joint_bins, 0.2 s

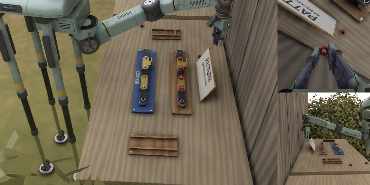R joints -36 107 83 42 84 107 132, 870 161 146, 1 0 -100, -64 77 0, 20. Torso joints 618. Base. Camera 777 -1319 1125, -16 71 -68, 98 21 -1

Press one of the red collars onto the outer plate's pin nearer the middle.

106 133 116 178 114 134 79 22 128 128 128 128
